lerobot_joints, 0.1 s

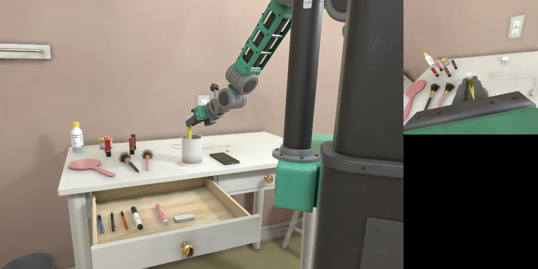R joints -57 25 31 92 0 -32 0, 428 569 918, 49 75 -44, 84 -54 0, 15. Torso joints 541. Camera -627 146 1120, 92 33 -21, 34 -94 1
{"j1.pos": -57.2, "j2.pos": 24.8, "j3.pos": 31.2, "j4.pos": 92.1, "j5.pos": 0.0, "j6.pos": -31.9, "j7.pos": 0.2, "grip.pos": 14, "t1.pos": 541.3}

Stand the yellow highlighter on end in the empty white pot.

{"j1.pos": -57.2, "j2.pos": 29.1, "j3.pos": 32.5, "j4.pos": 89.6, "j5.pos": 0.1, "j6.pos": -35.1, "j7.pos": 0.2, "grip.pos": 0, "t1.pos": 541.4}
